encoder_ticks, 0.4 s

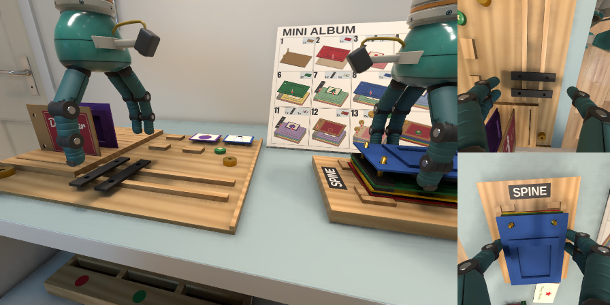R joints 106 37 -77 86 90 -88 55, 518 -24 921, 5 -3 -100, 96 27 4, 96, tips 0 -56 145, 12 56 147, -12 56 147. L joints 77 102 -58 133 98 -79 67, 352 330 936, 2 0 -100, -96 -27 -2, 109, tips 0 64 146, 12 -63 147, -12 -63 147. Torso joints 442. Base. Head 30 21. Camera 185 46 1020, 81 47 -36, 50 -87 0
3250,2474,1177,3025,3072,1049,2677,96,0,-56,145,12,56,147,-12,56,147,2920,3210,1384,3557,3168,1149,2813,109,0,64,146,12,-63,147,-12,-63,147,442,0,0,2048,2389,2286

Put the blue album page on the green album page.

3245,2473,1175,3025,3068,1053,2677,81,0,-49,146,12,50,147,-12,52,147,2916,3208,1382,3557,3163,1153,2814,110,0,64,146,12,-63,147,-12,-63,147,442,0,0,2048,2390,2286
